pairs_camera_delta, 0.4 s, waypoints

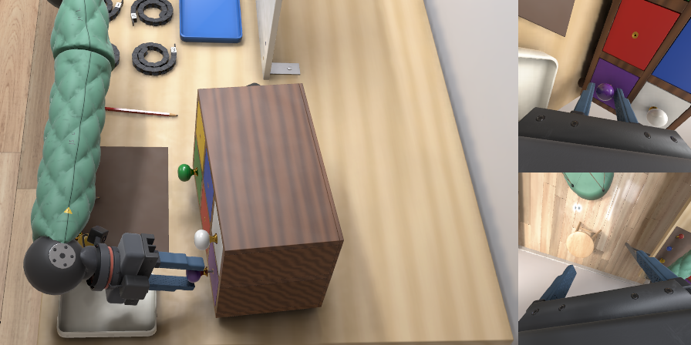R -664 -153 1061, -11 60 80, 78 -44 43, 110. L -105 155 1314, 90 12 42, 37 -72 -59, 36. Camera 1222, 10 -60 -80

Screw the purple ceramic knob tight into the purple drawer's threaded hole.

R: position x=+0 y=+0 z=+0 rotation rx=+0.0 ry=+0.1 rz=+0.0 | L: position x=-1 y=+0 z=-1 rotation rx=-5.1 ry=-0.4 rz=-2.5 grip=-11
